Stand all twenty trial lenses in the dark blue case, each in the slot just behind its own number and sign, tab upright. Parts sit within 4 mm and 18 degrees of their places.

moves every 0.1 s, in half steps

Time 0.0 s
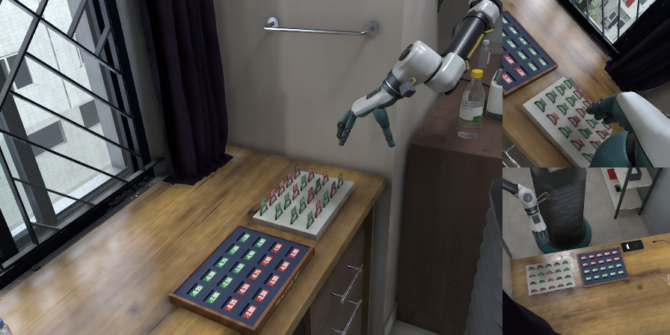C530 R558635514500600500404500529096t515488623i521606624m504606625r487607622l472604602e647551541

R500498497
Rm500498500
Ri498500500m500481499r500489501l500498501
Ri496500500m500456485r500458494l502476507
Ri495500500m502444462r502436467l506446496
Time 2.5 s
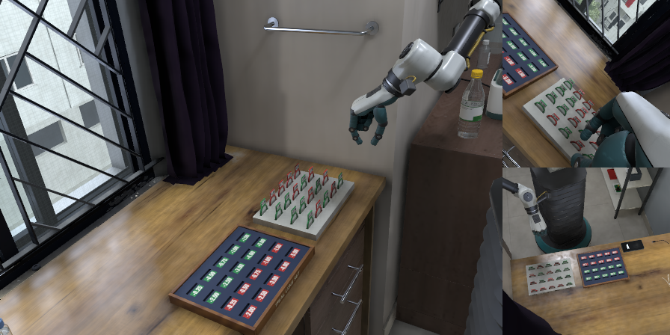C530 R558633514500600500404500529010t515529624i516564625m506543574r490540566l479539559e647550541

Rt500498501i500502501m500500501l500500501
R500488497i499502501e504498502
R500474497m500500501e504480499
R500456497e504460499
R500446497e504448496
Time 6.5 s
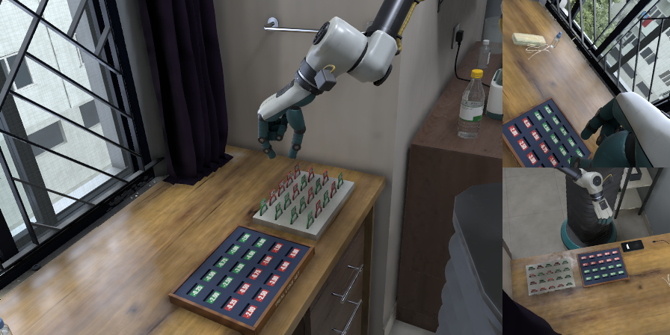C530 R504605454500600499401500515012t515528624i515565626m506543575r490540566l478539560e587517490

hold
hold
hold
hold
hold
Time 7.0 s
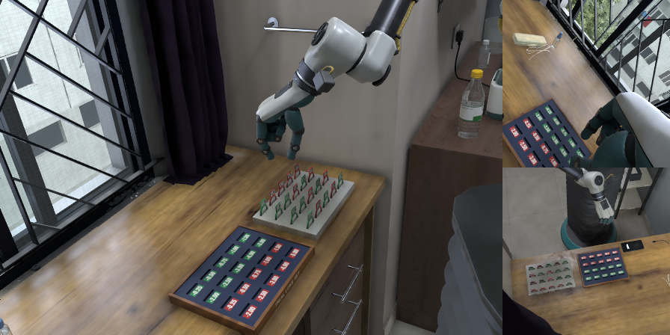C530 R504605452500600500401500515012t515528624i515565626m506543575r490540566l478539560e586516489

hold
hold
R497498497
R494500505
R487502521498504504500
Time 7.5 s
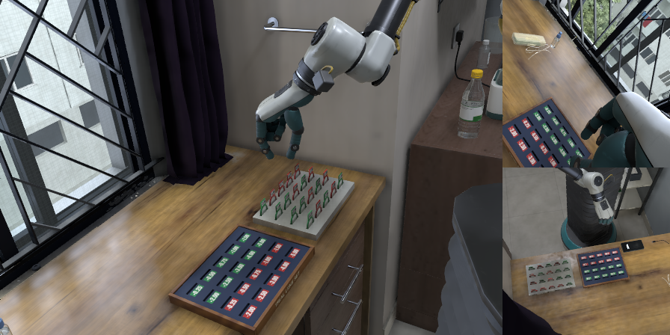C530 R503605454500600500401500515012t515528624i515565626m506543575r490540566l478539560e586516489

R480506540497506506500
R475510561497508508500
R473516580497510508500
R476524600497514511500
R482532615497516511500
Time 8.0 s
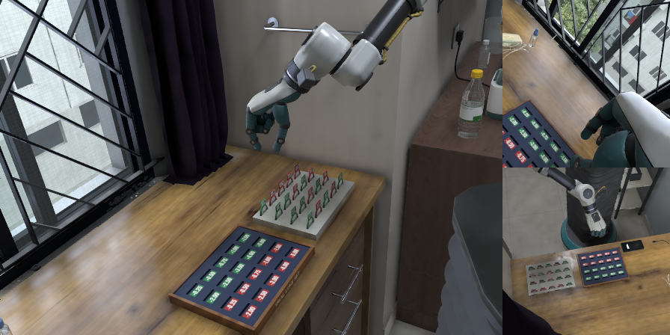C530 R497609472492600497403493524012t515528624i515565626m506543575r490540566l478539560e593527494

R493544633498520510500
R510558645500520508500
R529570648501522507500
R551582650500524506500
R570592645503524503500
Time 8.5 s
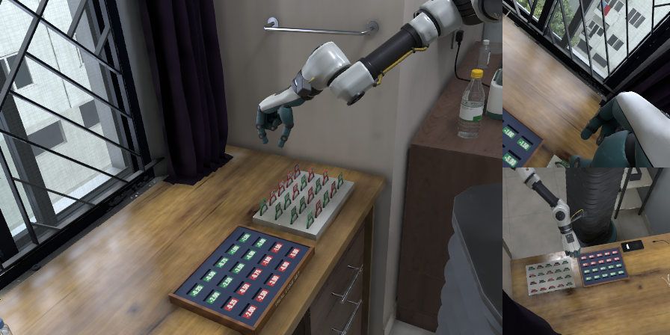C530 R503626508486599498410488541012t515528624i515565626m506543575r490540566l478539560e606549497

R586602636503524500500e556590486
R601606619504522496500e549576482
R610604602504520493500e546568479
R613598583504518493500e546572473
R610590564503516494500e542562472
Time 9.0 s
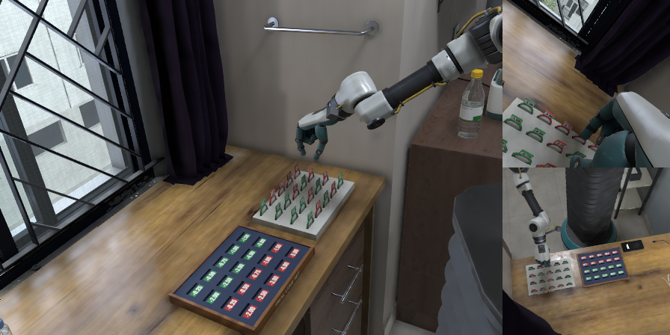C530 R528652535490599502417490555012t515528624i515565626m506543575r490540566l478539560e618569492

R600578546502514493500
R580560529502512493500
R557540517503508494500
R534520507
R514506500
